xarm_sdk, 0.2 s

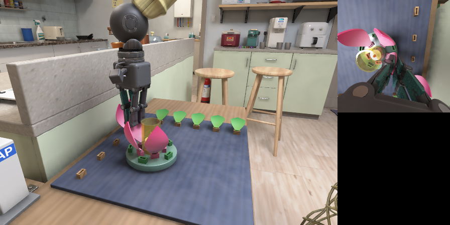R 807 10 113, 0 0 -100, 88 -48 -1, 7. Base. Camera 652 509 331, 12 -92 -37, -99 -13 1
arm.set_servo_cartesian([806.8, 10.4, 113.4, -179.7, -0.1, 61.3])
arm.set_gripper_position(53)
base.move(0.0, 0.0, 0.0)

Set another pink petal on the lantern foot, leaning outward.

arm.set_servo_cartesian([807.0, 10.3, 110.1, -179.7, -0.1, 61.3])
arm.set_gripper_position(61)
